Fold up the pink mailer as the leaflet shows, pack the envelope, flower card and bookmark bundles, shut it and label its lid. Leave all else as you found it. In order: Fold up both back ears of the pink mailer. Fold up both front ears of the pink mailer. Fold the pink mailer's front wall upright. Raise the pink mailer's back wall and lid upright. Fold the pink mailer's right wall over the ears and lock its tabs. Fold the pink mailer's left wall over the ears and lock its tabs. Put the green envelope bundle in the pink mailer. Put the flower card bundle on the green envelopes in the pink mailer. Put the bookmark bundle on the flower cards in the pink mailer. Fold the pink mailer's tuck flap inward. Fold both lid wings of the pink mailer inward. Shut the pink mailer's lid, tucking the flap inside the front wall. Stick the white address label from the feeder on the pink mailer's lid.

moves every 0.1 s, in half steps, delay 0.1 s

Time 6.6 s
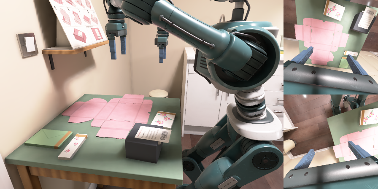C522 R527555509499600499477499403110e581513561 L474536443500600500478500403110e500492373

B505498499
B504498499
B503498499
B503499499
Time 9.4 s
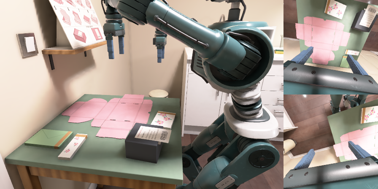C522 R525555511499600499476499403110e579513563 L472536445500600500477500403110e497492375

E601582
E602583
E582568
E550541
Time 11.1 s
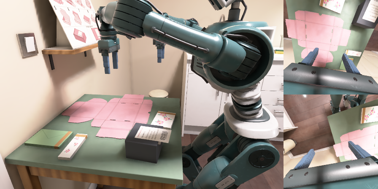C522 R525555511499600499476499403110e579513563 L465553439500600500476500403073e494500370

L464584472500502500479
L466584471
L466584471498500500480
L464582472498500500500
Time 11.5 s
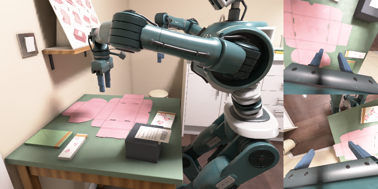C522 R525555511499600499476499403110e579513563 L457572433500600500476500403043e491509367

L464584472500502500480e491540498
L464584472e493540498
L464582472500500500483e494540501
L467580473
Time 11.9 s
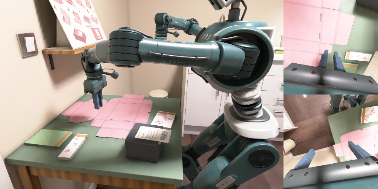C522 R525555511499600499476499403110e579513563 L449590426501600499475499403014e489518366

L472574476498502500490
L479554482
L485536487
L492516494
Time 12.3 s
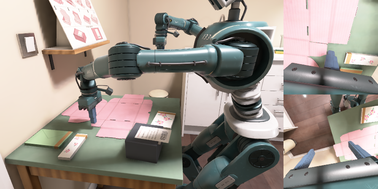C522 R525555511500600499476499403110e579513563 L444604422501600498474499403000e488527367

hold
L500500500
hold
hold
R501502496498500499500
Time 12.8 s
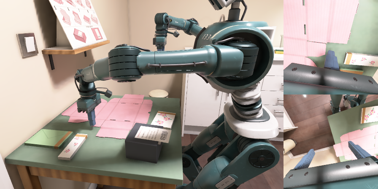C522 R525555511500600499476499403110e579513563 L443606421501600498474499403000e488528367

R503504489493504498500
R505508478489506497500
R508512465482510492500
R513516454477514489500
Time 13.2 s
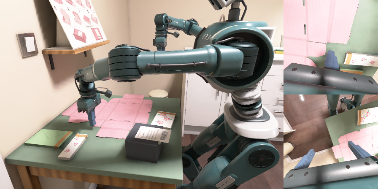C522 R526556507502600493473494404110e578513563 L443606421501600498474499403000e488528367

R516516440471520484500
R518512430464524480500e494506499
R520508421461530474500e496506501
R522500414457536467500e494512501
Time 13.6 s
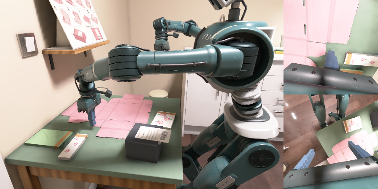C522 R530559494511594469456476413110e577515563 L443606421501600498474499403000e488528367

R521492408453544460500e494516501
R514480406451550452500e494516501
R507470408451556444500e494522501
R493460411451562434500e494522501
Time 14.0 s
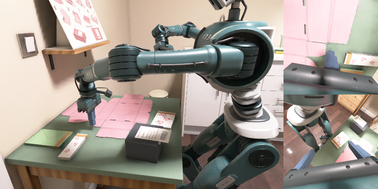C522 R533556473521571433422471445110e575517563 L443606421501600498474499403000e488528367

R474452420453566425500e489520498
R455450433455568416500e492522502
R434454450456572410500e494522499
R416462467458574403500e494520499
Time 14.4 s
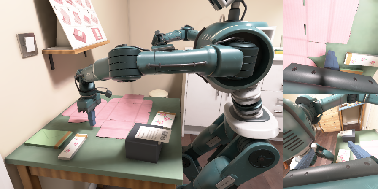C522 R526546457510532406401516495110e573522563 L443606421501600498474499403000e488528367

R400476485459572399500e494520501
R387488503459572397500
R381502520461574396500
R383516536461572400500
